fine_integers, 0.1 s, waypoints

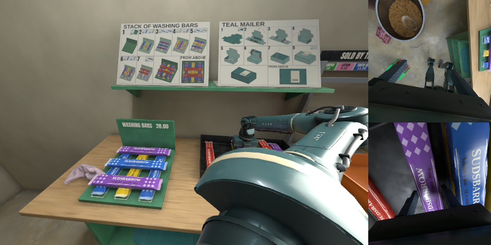R 129 -688 40, 0 -1 -100, -91 -42 0, 59. L 423 228 361, 0 0 -100, 0 -100 0, 110. Base. Head -55 26. Camera 82 -75 508, 52 -74 -44, -82 -57 0
12854,-68796,3971,26421,-16902,79,5852,42306,22836,36063,31412,8,2,11000,0,0,0,-9595,4546

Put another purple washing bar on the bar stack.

12870,-68857,4023,26466,-16762,206,2035,42310,22831,36072,31414,6,5,11000,-22,35,-1,-9501,4550
